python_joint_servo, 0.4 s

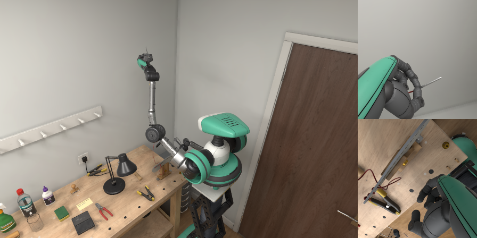R joints 10 14 -32 117 41 -94 134, 352 51 179, 2 93 -37, 6 -37 -93, 7, tips 17 31 107, 18 63 108, 6 44 74, -10 40 66, -21 39 59. L joints 114 12 -24 60 44 -63 116, 532 94 1018, 43 -84 34, -90 -42 12, 0, tips 17 -39 106, 20 -51 109, 6 -45 63, -10 -43 56, -22 -42 51. Torso joints 455. Base. Camera -566 968 1406, 58 -62 -52, -72 -70 3
right.servo_j([0.178, 0.241, -0.550, 2.041, 0.717, -1.638, 2.337])
right.gripper.move(0.007)
right.move_thumb(0.017, 0.031, 0.107)
right.move_index(0.018, 0.063, 0.108)
right.move_middle(0.006, 0.044, 0.074)
right.move_ring(-0.010, 0.040, 0.066)
right.move_little(-0.021, 0.039, 0.059)
left.servo_j([1.987, 0.215, -0.410, 1.043, 0.772, -1.096, 2.023])
left.gripper.move(0.000)
left.move_thumb(0.017, -0.039, 0.106)
left.move_index(0.020, -0.051, 0.109)
left.move_middle(0.006, -0.045, 0.063)
left.move_ring(-0.010, -0.043, 0.056)
left.move_little(-0.022, -0.042, 0.051)
torso.move(0.455)
base.move(0.000, 0.000, 0.000)

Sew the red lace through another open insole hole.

right.move_index(0.018, 0.062, 0.107)
right.move_middle(0.006, 0.043, 0.073)
right.move_little(-0.021, 0.039, 0.060)
left.servo_j([1.737, 0.264, -0.366, 1.263, 0.947, -1.147, 1.823])
left.move_thumb(0.021, -0.056, 0.095)
left.move_index(0.022, -0.035, 0.096)
